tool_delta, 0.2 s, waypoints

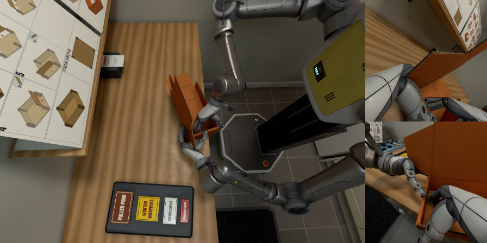R 157 769 240, 36 84 -41, -93 30 -21, 104, tips 9 -8 134, 21 114 134, 6 110 135, -12 111 132. L 71 727 223, 24 25 94, 95 -25 -18, 85, tips 10 2 133, 25 -100 135, 6 -99 135, -12 -101 131. Base. Camera 814, 3 94 34, 100 -3 0

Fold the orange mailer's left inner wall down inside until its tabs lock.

R498499504503500498485t500500500i507491503m500500500r500500500 L492497506503499506485t505468499i500500500m500503500r500501500 B500500500
